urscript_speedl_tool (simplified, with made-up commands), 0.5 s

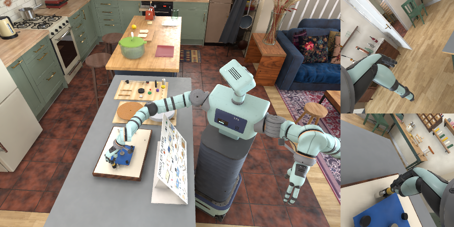R -315 994 678, -2 100 0, -92 -2 -40, 0, tips 13 39 103, 20 45 106, 6 43 104. L 426 699 367, -1 100 0, 37 0 93, 81, tips 13 10 103, 18 -89 104, 3 -90 105. Base. Camera 1089, 1 68 74, 100 -1 0

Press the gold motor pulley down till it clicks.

right: speedl(in_tool([-0.003, 0.007, -0.093, 0.00, 0.00, 0.10]), a=5)
right: rq_move(255)
right: set_thumb([-0.001, -0.016, 0.003])
right: set_index([0.003, 0.013, 0.004])
right: set_middle([0.001, 0.014, 0.004])
left: speedl(in_tool([0.004, -0.001, 0.000, 0.00, 0.00, 0.00]), a=5)
left: rq_move(0)
left: set_thumb([0.000, 0.000, 0.000])
left: set_index([0.000, 0.000, 0.000])
left: set_middle([0.000, 0.000, 0.000])
set_base([0.000, 0.000, 0.000])
